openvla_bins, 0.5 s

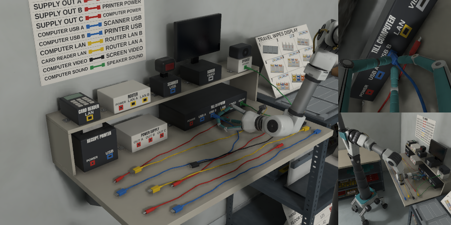R 215 21 1701, -62 -9 78, 16 96 24, 13, tips 0 -13 199, 11 7 200, -11 6 199. Base. Camera 1621, -1 -91 -42

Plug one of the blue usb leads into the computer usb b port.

129 131 132 120 131 121 19 128 128 128 128 128 128 128 128 128 128 128 128
